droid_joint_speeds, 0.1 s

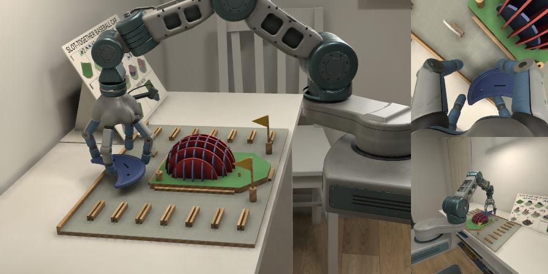R joints 23 -53 45 72 11 62 -79, 648 149 816, 5 -7 -100, -17 98 -8, 101, tips 0 -59 158, 61 0 158, 0 61 158, -60 0 157. Torso joints 504. Base. Camera -162 1407 1426, 39 -84 -36, -91 -41 -5

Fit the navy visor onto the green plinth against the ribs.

[0.00, 0.00, 0.00, 0.00, 0.00, 0.00, 0.00, 0.39, 0.000, 0.000, 0.000, -0.012, 0.000, 0.000, 0.000, 0.000, 0.000, 0.000, 0.000, 0.000, 0.000, 0.000, 0.000, 0.00]
